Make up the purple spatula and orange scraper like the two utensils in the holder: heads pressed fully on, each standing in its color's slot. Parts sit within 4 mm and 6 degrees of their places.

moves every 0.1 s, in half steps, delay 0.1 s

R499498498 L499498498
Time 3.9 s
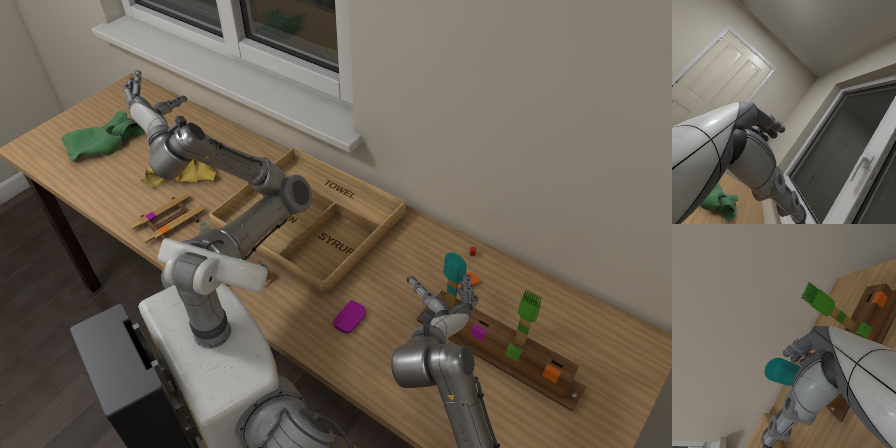C546 R546753451483506598594532514104t509490633i525612635m507613635r489613631e555797337 L384710579519502598589542482104t509510633i525388635m506387635r489387631e458775545

E490494
E469479
E445463
E434456
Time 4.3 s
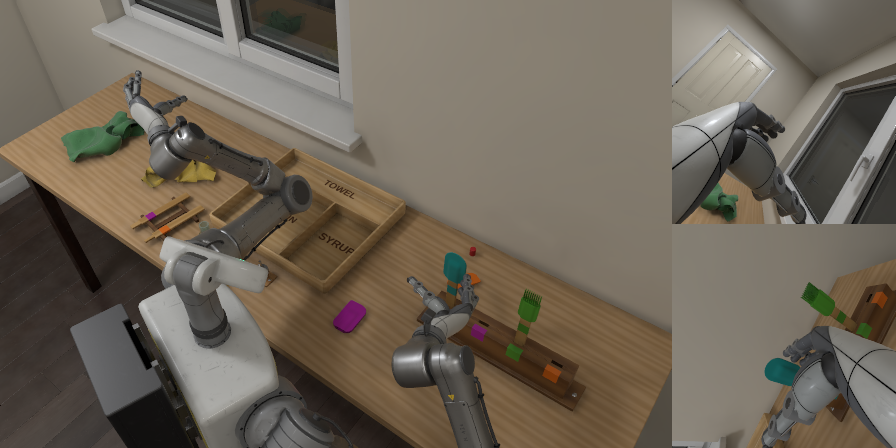C546 R546753451483506598594532514104t509490633i525612635m507613635r489613631e555797337 L384709579519502598589542482104t509510633i525388635m506387635r489387631e458775545

E446464
hold
hold
hold
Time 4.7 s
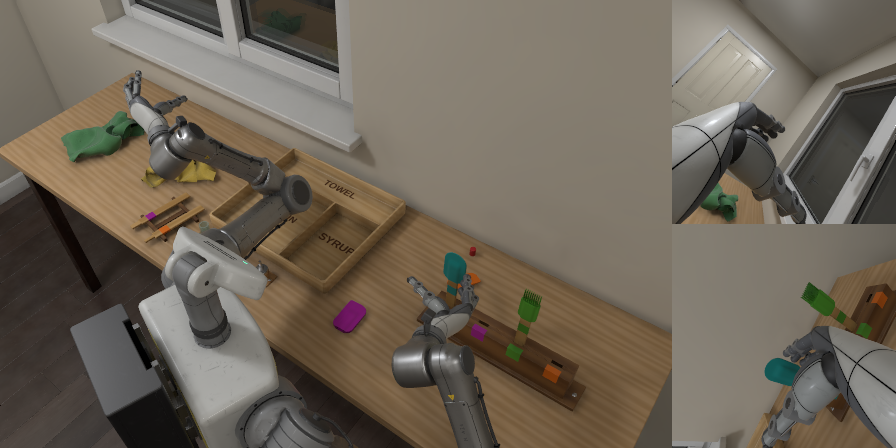C546 R546753451483506598594532514104t509490633i525612635m507613635r489613631e555797337 L384709579519502598589542482104t509510633i525388635m506387635r489387631e458775545

hold
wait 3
B498497502
B494489507
L496498495 B489478513
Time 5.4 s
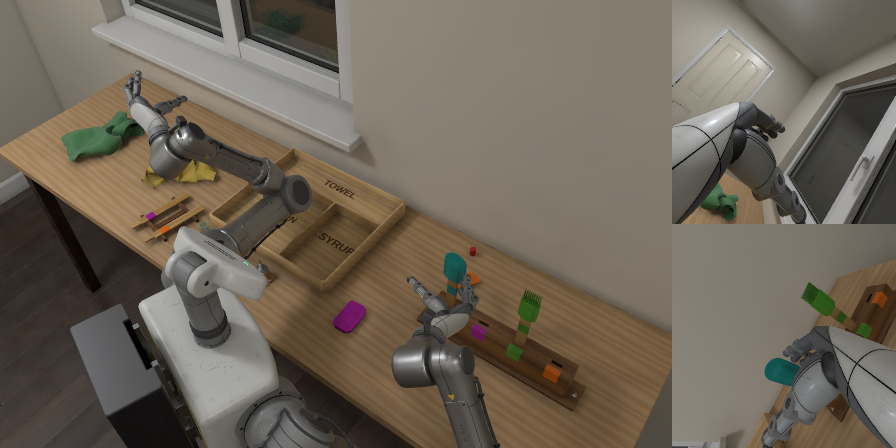C546 R546754451483506598594532514104t509490633i525612635m507613635r489613631e555797337 L384710579519502598589542482104t509510633i525388635m506387635r489387631e458775544

B484467519
B480458524
B476451529
B474445532
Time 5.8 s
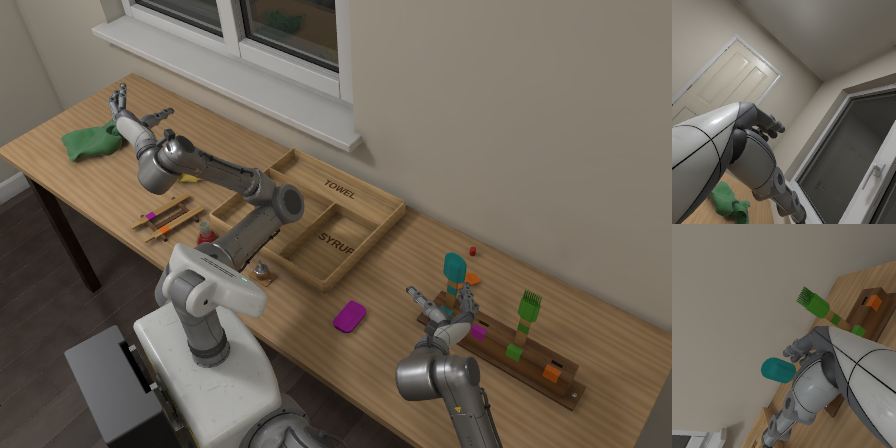C546 R544753443478506597593532519104t509490633i525612635m507613635r489613631e559797329 L376710564514502599590542486104t509510633i525388635m506387635r489387631e452775533

B472440535
B470437537
B470437538
B471438536
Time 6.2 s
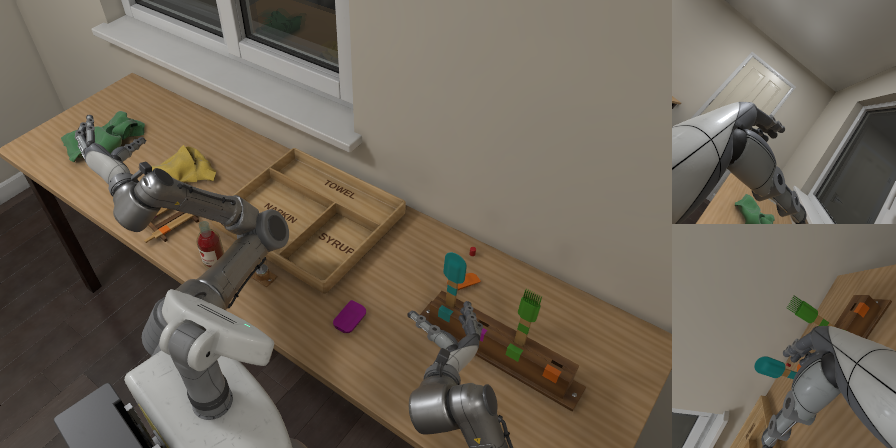C546 R544753429469506595591532528104t509490633i525612635m507613635r489613631e570797317 L364710532505502600591542495104t509510633i525388635m506387635r489387631e443775508

B472442534
B474447531
B478454527
B482463522
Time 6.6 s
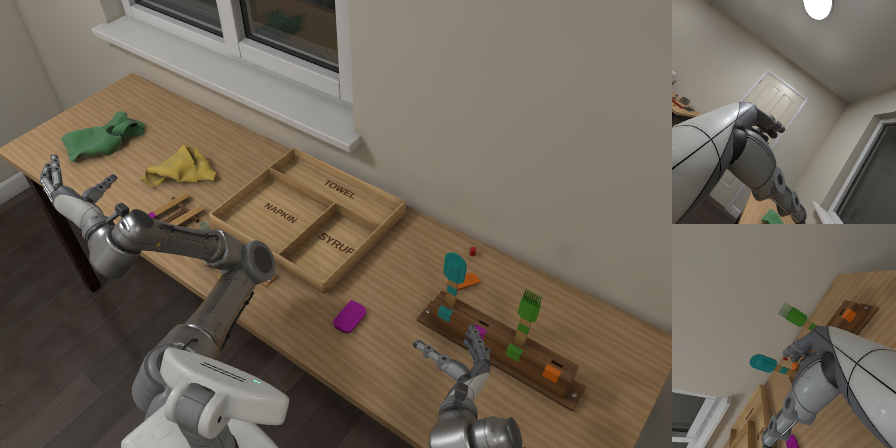C546 R545753414460506591587532537104t509490633i525612635m507613635r489613631e581797306 L356709498495502600591542504104t509510633i525388635m506387635r489387631e436776483

B486473517
B491483511
L494502502 B497492504
hold
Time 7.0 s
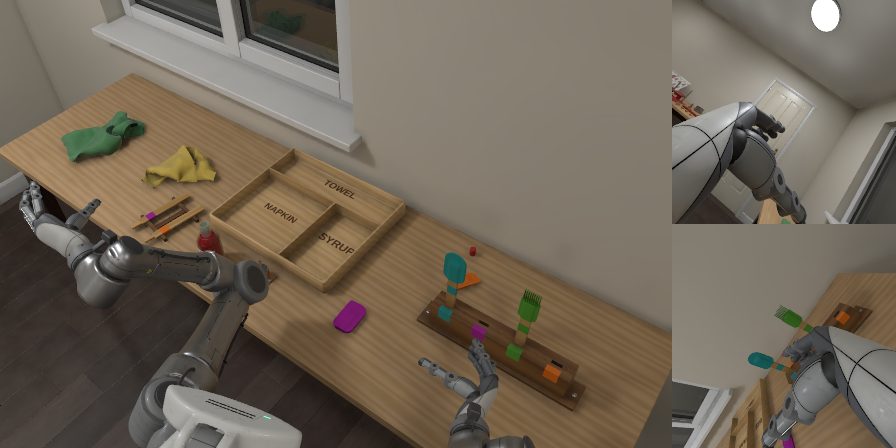C546 R546753406455506589585532541104t509490633i525612635m507613635r489613631e588797300 L353709481489502599590542509104t509510633i525388635m506387635r489387631e434776470

hold
hold
hold
hold
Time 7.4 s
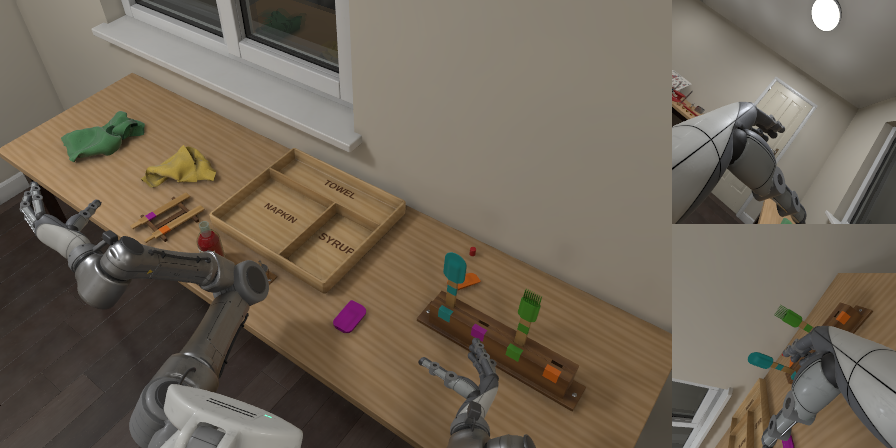C546 R546754407455506589585532541104t509490633i525612635m507613635r489613631e588797300 L353710482489502599590542509104t509510633i525388635m506387635r489387631e434775470

hold
hold
hold
Li498500500m500509500r500503500
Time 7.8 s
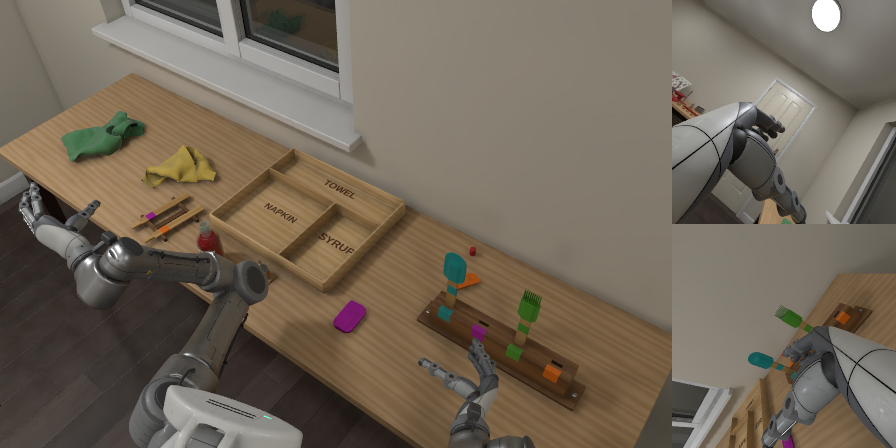C546 R546753406455506589585532541104t509490633i525612635m507613635r489613631e588797300 L353710481489502599590542509104t509510633i525388635m506387635r489387631e434775470

Li496500500m499532493r499526500
Li493500500m499556471r499558481
Li494500500m500550453r500562454
Li496500500m501529455r501537447
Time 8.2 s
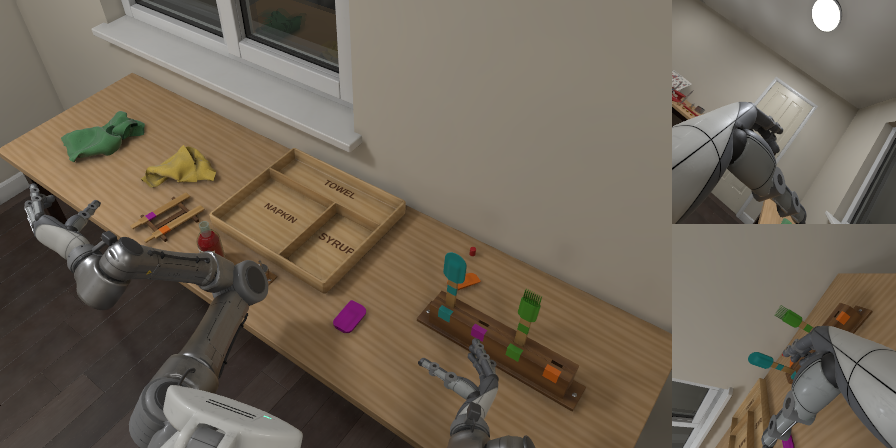C546 R546753406455506589585532541104t509490633i525612635m507613635r489613631e588797300 L353710481489502599590542509082t509510633i519388635m506436617r487434622e434775470

Lm501509475r502512465
Li499500500m501503490r501502487
Lm500501497r501501493
R500496496 L498496501t501496501i500502501r500499495
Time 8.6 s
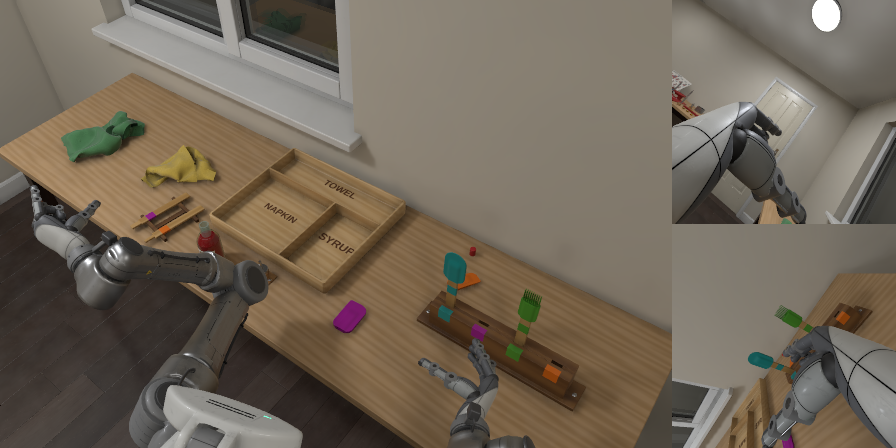C546 R546753406455506589585532541104t509490633i525612635m507613635r489613631e588797300 L353710481489502599590542509073t509510633i517389635m507453581r489457576e434775470

R508484484500502500500 L493486516502502504500t501493501i500506501
R518468471500504500500 L488472533506504509500t502490501i500509501
R531450455500510500500 L479456554511508517500t502490500i500510500
R539438441500516500500 L476448573517514526500t502491500i500510500
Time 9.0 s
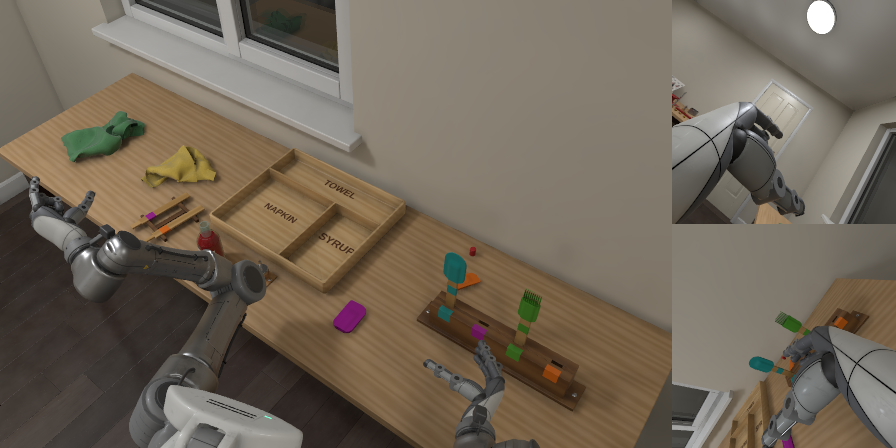C546 R548749402457506590586532539104t509490633i525612635m507613635r489613631e589794298 L352706486491499600589545508060t510501634i517397636m507453580r489456571e432776470

R543428431502520499500 L481448590521520535500t502491500i500510500
R547424425502524499500 L491456599521526541500t502491500i500510500
R550424421500524500500 L510478604520530544500t502490500i500511500
R549428419500524500500e506444446 L529502603518534544500t500500499i500501500
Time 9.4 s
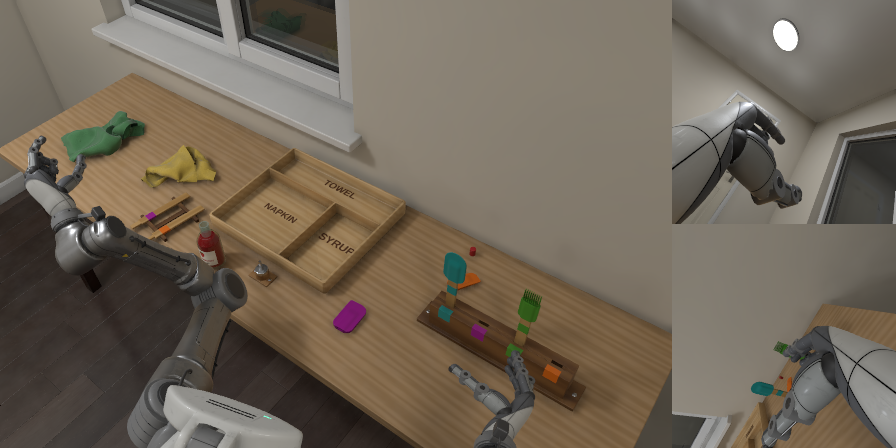C546 R559735388471506595591532526104t509490633i525612635m507613635r489613631e593782288 L350695505509487599575566502041t512489634i517410636m507453580r489456571e420783470

R547436420500522500500e499456449 L545526594513538542500t501483498i501517498m500500498r500500498
R543446426502520499500 L554540586506540541500t500501500i500502500m500500501r500501500
R536456436502516499500 L559546582496540538500t500499501m500500501e406554460
R528466447500514500500 L558548580487542538500t499503500r500500501e405526469
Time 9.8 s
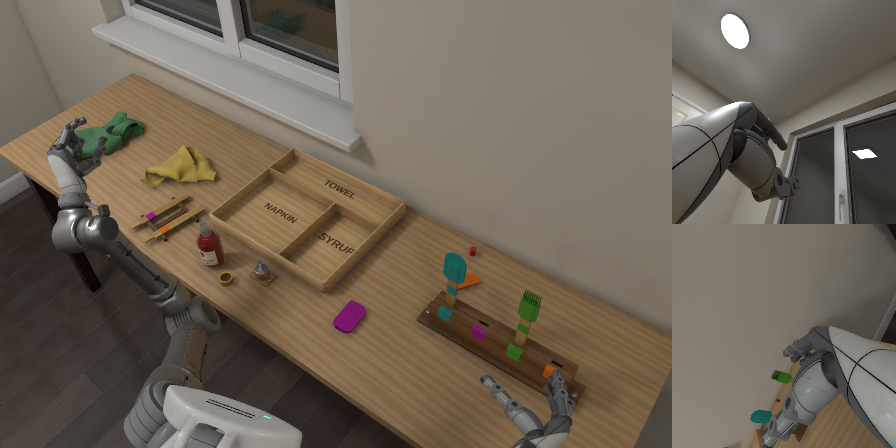C546 R568723373485506599594532512104t509490633i525612635m507613635r489613631e593772277 L360701525538488592552585490029t513482634i517420635m507453580r489457571e402799463

R521476461 L552556580479542534500t500499500e406504476
R515482472500504500500 L536568578472538533500e410488481
R508490484 L516580571465534530500
L500588563459530526500
